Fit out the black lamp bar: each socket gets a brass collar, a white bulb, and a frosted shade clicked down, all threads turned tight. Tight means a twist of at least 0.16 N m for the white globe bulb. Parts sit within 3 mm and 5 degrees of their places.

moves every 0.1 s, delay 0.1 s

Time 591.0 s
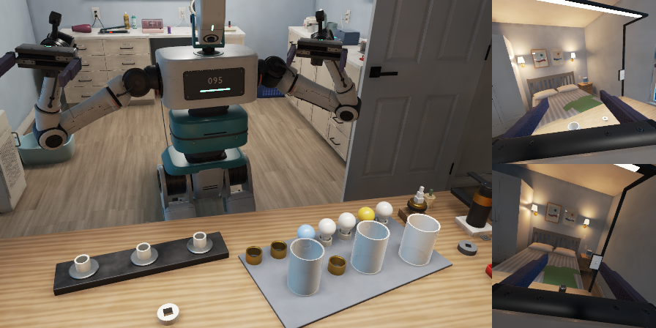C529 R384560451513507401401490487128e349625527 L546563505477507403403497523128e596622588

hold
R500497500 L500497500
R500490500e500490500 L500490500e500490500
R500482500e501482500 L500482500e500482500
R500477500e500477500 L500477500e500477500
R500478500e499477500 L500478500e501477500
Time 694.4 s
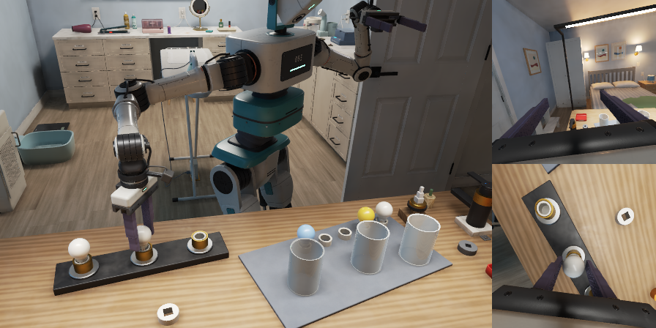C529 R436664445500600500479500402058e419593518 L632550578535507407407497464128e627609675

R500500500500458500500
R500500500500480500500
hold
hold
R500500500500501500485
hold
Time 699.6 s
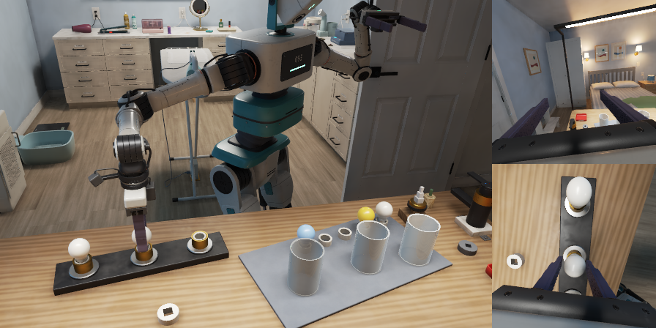C529 R436664445500600500466500594058e421600519 L632550578535507407407497464128e627609675

R500500500500446500500e498494501
R500500500500446500500
R500500500500446500500e499495500
R500500500500446500500
R500500500500446499500e499496500
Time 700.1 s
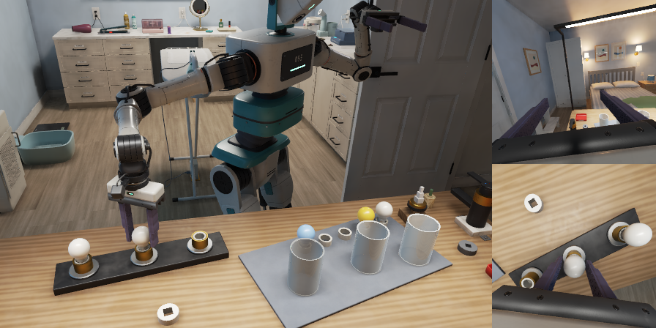C529 R436664445500600500402500520058e420597518 L632550578535507407407497464128e627609675

R500500500500446500500
R500500500500446500500e499496500
R500499500500446500500
R500500500500446500500e500498499
R500500500500446500500
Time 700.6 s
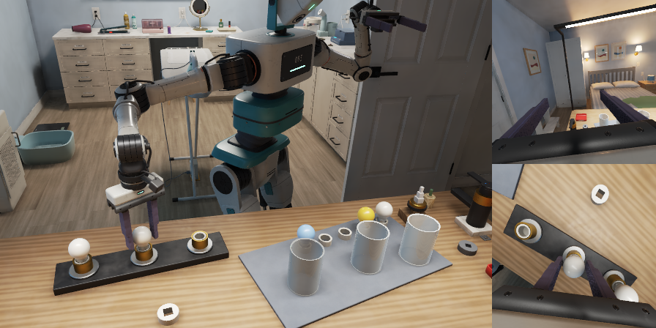C529 R436664445500600500433500426058e419594518 L632550578535507407407497464128e627609675

R499500500501446500500e500497499
R500500500501446500500
R500500500500450499500e499496501
R500500500500469500500
R500500500500489500500
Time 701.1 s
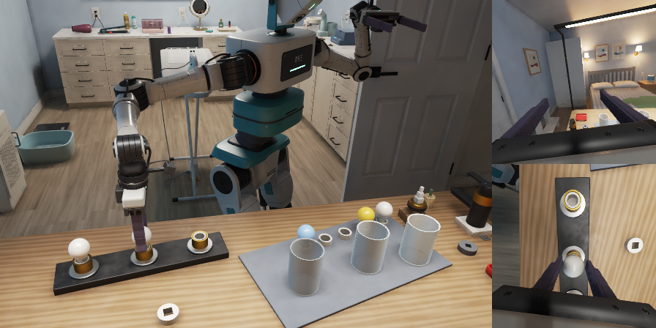C529 R436664445500600500523500403058e419592518 L632550578535507407407497464128e627609675

hold
R499500500500500500484
hold
R500500501
hold
R500500500
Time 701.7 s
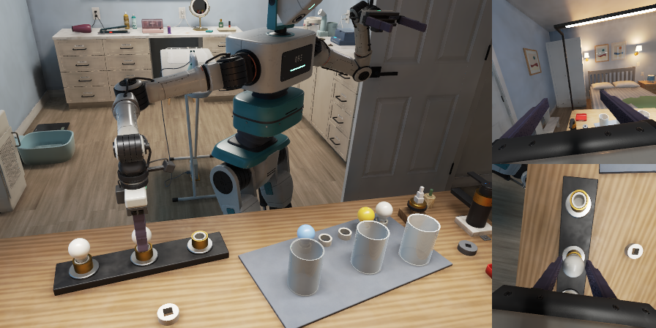C529 R436664445500600500527500404050e419591518 L632550578535507407407497464128e627609675

hold
R500500499500504500500
R500500499500523500500e501504499
R500500499500544500500
R500500499500553500500e501504499
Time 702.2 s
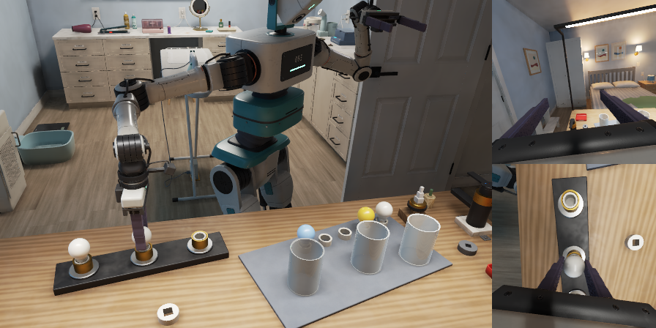C529 R436664446500600500503500400048e419592518 L632550578535507407407497464128e627609675

R500500499500554500500
R500500499500554500500e501505500
R500500499500554500500
R500500499500554500500e501506500
R500500499500554500500
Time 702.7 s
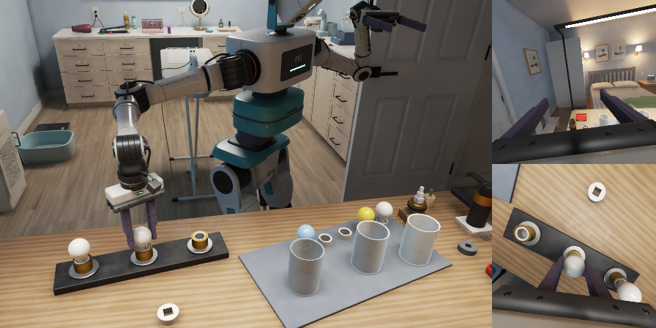C529 R436665445500600500416500446048e419594518 L632550578535507407407497464128e627609675

R500500499500554500500e501506501
R501500499500554500500
R501500499500555500500e502508500
R501500499500554500500
R501500499500554501500e502508500
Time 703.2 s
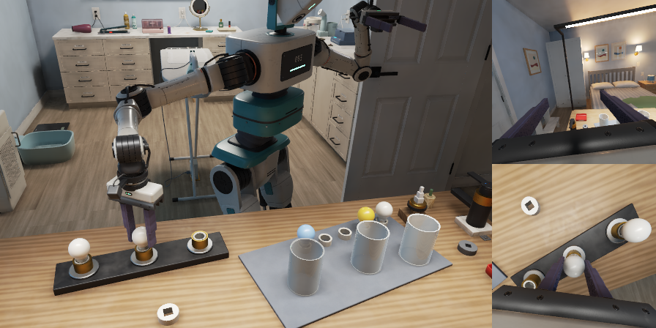C529 R436665445501600500411500545048e420597519 L632550578535507407407497464128e627609675

R501500499500554501500
R501500499500554500500e502507500
R501500499500554500500
R501500499500554500500e503508498
R501500499500554500500
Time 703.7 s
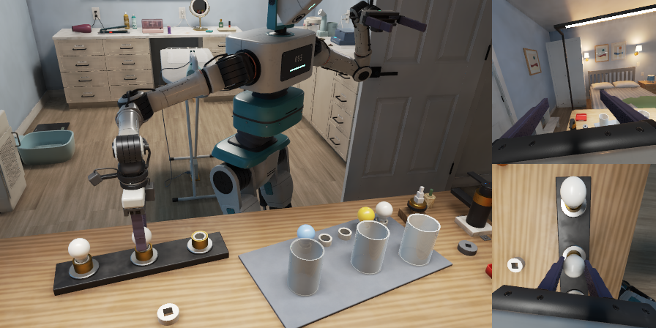C529 R436665446500600500493500600048e420601519 L632550578535507407407497464128e627609675

R501500499500554500500e503508499
R501500499500554500500
R501500499500555500500e504510498
R501500499500552500504
R500500499500535500500
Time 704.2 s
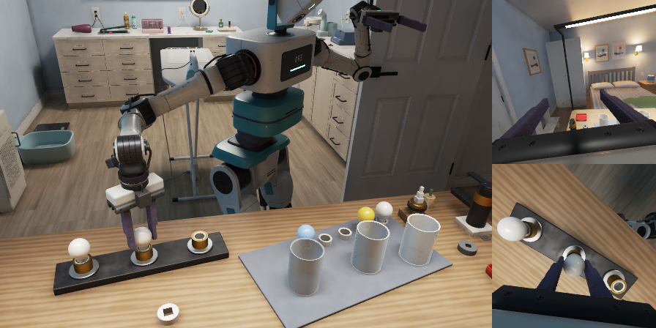C529 R436665445500600500580500560049e422605519 L632550578535507407407497464128e627609675

hold
hold
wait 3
R500500501500502500515
hold
hold
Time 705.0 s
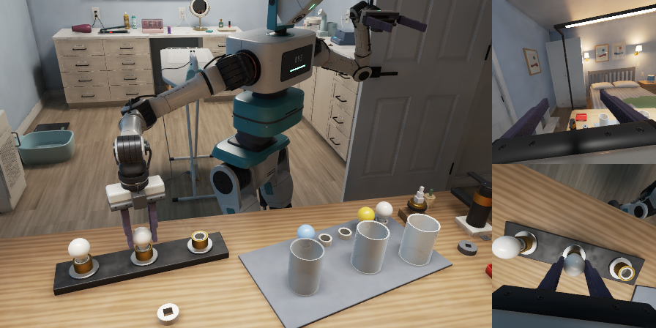C529 R436665445500600500590500544049e422606519 L632550578535507407407497464128e627609675

hold
hold
hold
R500500500500479500500e500499499
R500500500500457500500
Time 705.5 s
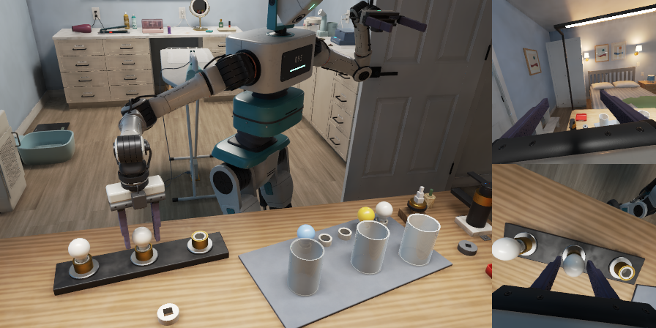C529 R436665445500600500591500542064e422606519 L632550578535507407407497464128e627609675

R500500500500449500500e497492500
R500500500500449500500
R500500499500449500500e498493500
R500500500500449500500
R500500500500449500500e498493500
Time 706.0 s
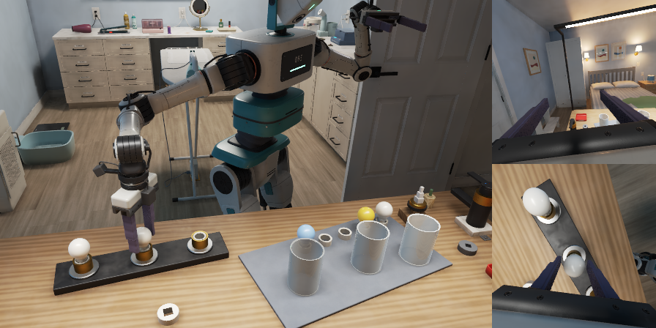C529 R436665445500600500522500597064e421602519 L632550578535507407407497464128e627609675

R500499500500449500500
R500500500500449500500e498494501
R500500500500449500500
R500500500500449500500e499495500
R500500500500449500500
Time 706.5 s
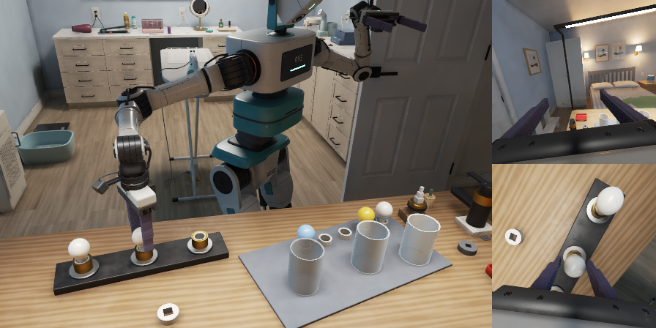C529 R436665445500600500432500573064e420598519 L632550578535507407407497464128e627609675

R500501500500449500500e499496500
R500500500500453500500
R500499500500471500500
R500500500500490500500
hold
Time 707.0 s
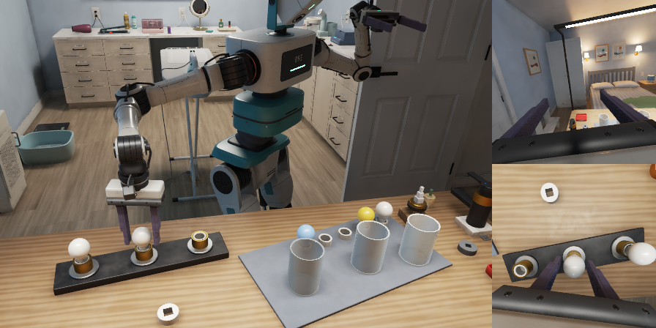C529 R436665445500600500400500499064e419595519 L632550578535507407407497464128e627609675

R500500500
R500497500
R500485500e500500500
R501473500499499500500e499498501
R506468497495496502500e498496503
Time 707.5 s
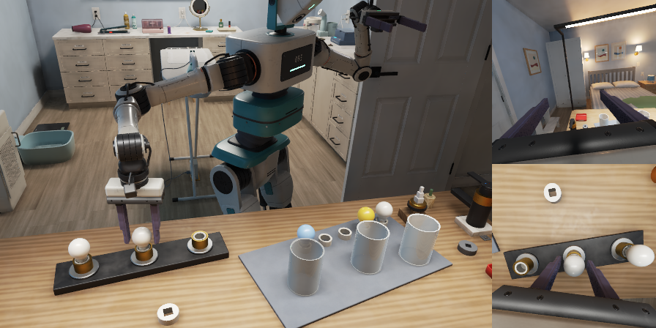C529 R436662445500600500400500497064e419595519 L632550578535507407407497464128e627609675

R513469494491493505506e497495505
R524477491488491506500e498498504
R533485490487489506500e499502503
R539489490487488505500e501500498
R544491492488487504500e502500495
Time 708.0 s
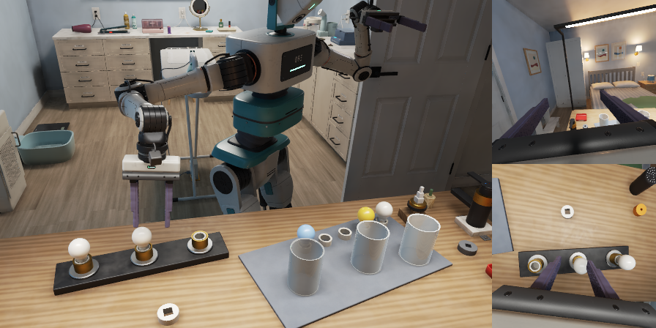C529 R446648442493598482402490484069e418594521 L632550578535507407407497464128e627609675

R549492494489485504500e504499490
R553494495491484503500e506495484
R556495498494484502500e508493479
R556496501496484501500e512494475
R557496503498484500500e515493472
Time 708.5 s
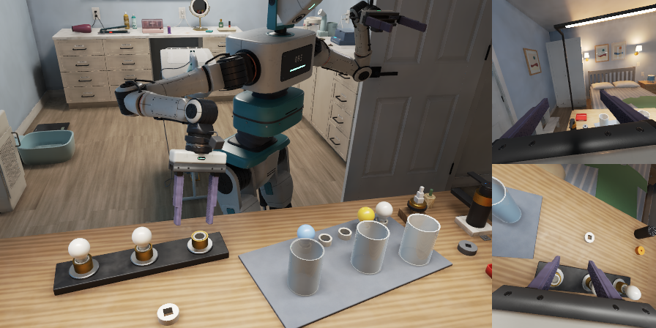C529 R474644439494592461411478461070e421592513 L632550578535507407407497464128e627609675

R557497505500484501500e518492469
R556498507500483501500
R556498508500483501500
R556499510500484501500
R556499511500484500500
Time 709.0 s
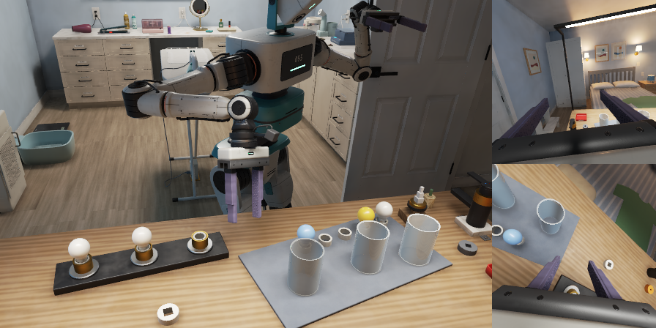C529 R505642442504591459428475435070e432586496 L632550578535507407407497464128e627609675

R555499513500484500500
R555499514500484501500
R555499515500484501500
R554500516500483500500
R553500518500483500500
